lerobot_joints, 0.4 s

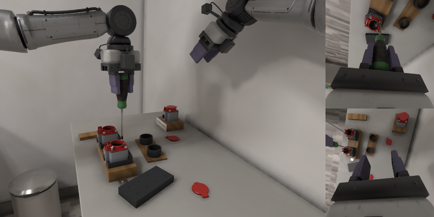R joints -19 37 -16 132 50 -62 -34, 294 -176 346, 29 60 -74, 91 -42 1, 50. L joints -23 6 -47 121 -9 -100 102, 140 15 250, -4 -5 -100, 84 -54 -1, 29. Torso joints 691. Base. Camera -353 -271 372, 91 30 -30, 33 -94 4
{"right_j1.pos": -19.3, "right_j2.pos": 37.4, "right_j3.pos": -15.8, "right_j4.pos": 131.9, "right_j5.pos": 49.7, "right_j6.pos": -62.4, "right_j7.pos": -34.0, "right_grip.pos": 53, "left_j1.pos": -22.7, "left_j2.pos": 6.3, "left_j3.pos": -46.7, "left_j4.pos": 120.7, "left_j5.pos": -8.6, "left_j6.pos": -100.0, "left_j7.pos": 101.8, "left_grip.pos": 31, "t1.pos": 691.2, "forward.pos": 0.0, "left.pos": 0.0, "turn_left.pos": 0.0}

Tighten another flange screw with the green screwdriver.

{"right_j1.pos": -19.3, "right_j2.pos": 37.5, "right_j3.pos": -15.8, "right_j4.pos": 132.0, "right_j5.pos": 49.8, "right_j6.pos": -62.4, "right_j7.pos": -34.0, "right_grip.pos": 53, "left_j1.pos": -7.3, "left_j2.pos": 15.6, "left_j3.pos": -62.8, "left_j4.pos": 119.5, "left_j5.pos": 3.8, "left_j6.pos": -103.8, "left_j7.pos": 65.0, "left_grip.pos": 0, "t1.pos": 691.1, "forward.pos": -0.1, "left.pos": -0.2, "turn_left.pos": 0.0}
